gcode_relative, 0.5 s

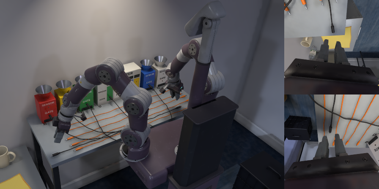R 344 -276 909, 10 -33 -94, 95 30 -1, 21. L 336 440 909, 10 34 -94, -96 29 0, 20. Base. Camera -717 739 1907, 67 -48 -57, -55 -83 7

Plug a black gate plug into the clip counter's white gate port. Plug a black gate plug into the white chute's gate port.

T1 G91 G1 X5.2 Y-32.9 Z-42.0 A-2.5 B-0.6 C-15.7 S20.7
T2 G91 G1 X5.3 Y9.0 Z-42.8 A2.7 B-0.5 C15.7 S20.4
